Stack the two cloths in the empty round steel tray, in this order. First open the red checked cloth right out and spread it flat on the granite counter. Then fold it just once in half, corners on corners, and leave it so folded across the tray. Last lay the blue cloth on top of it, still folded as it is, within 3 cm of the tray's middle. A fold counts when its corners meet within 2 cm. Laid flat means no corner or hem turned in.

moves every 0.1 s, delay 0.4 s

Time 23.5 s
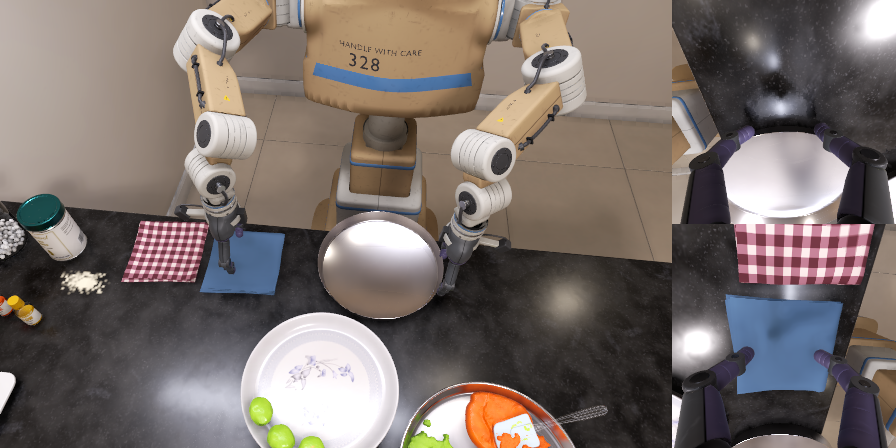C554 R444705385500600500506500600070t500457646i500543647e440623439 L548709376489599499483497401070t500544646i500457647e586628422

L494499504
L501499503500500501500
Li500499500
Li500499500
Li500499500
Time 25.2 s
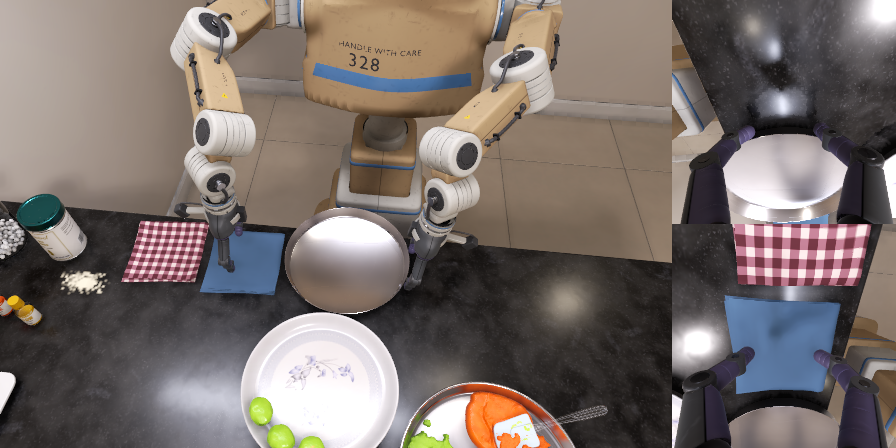C554 R443704385499600499506501600066t500459646i500542647e438622440 L534708379484599501483499401066t500541647i500459647e576629424

R462491499496497509500t500508498i500488497 L548480497501494516500t500488497i500515496
R462496498498496509500t500504500i500495500 L550485496501492521500t500504502i500493503
R462501497500495510500t500508498i500490497 L551488496501490524500
R462505498502495512500t500515494i500479491 L550489496502490525500t500507502
R461508498504495514500t500499501i500501501e517525484 L551489496502490525500i500496500
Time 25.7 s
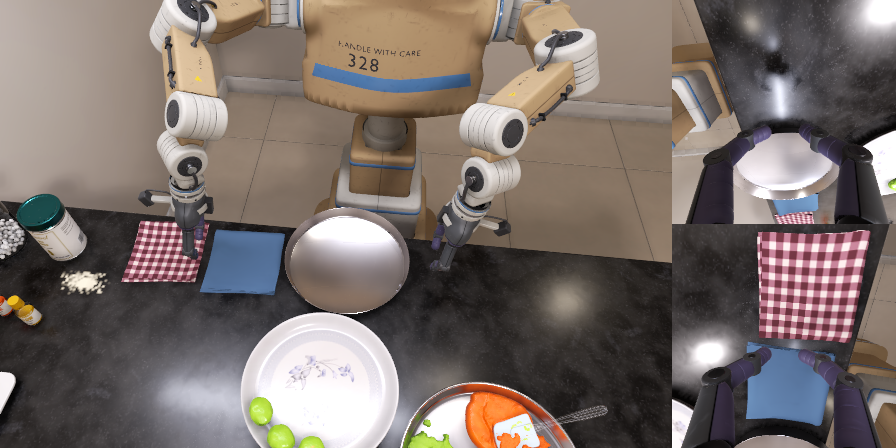C554 R424698384486598489500511599030t500477646i500524647e429617445 L547696378478598500487497401029t500524644i500479644e594620423

R464508498506496514500 L548490496501490524500
R470508499505497512500 L540491497500492520500
R477504499503497509500e527540485 L531492498500494515500
R486502502502498506500t500499500e522534490 L517494500501497509500
Re513519495
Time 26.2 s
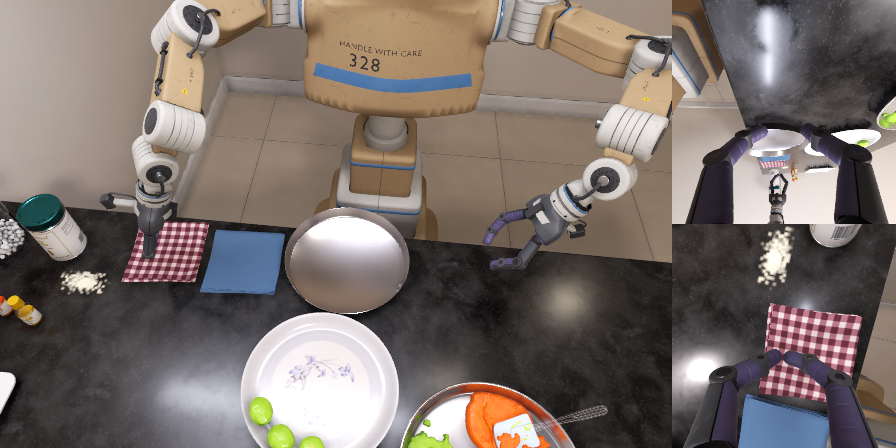C554 R403699381468594489489508599001t500489643i500507642e431622442 L572689375441580494505496400039t500528646i500473647e636629432

R499500503 L499499502500500501500
R500500504499500500500
hold
hold
hold
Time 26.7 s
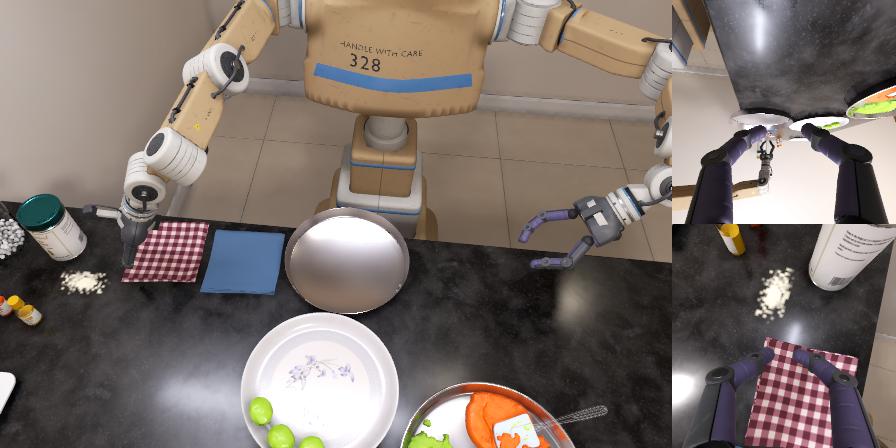C554 R392702380456589494485500599020t500481646i500518646e441637436 L586685374424564488515499401040t500528646i500472646e648635440

R501499504
hold
L497498501
L496498500
L497498501
hold
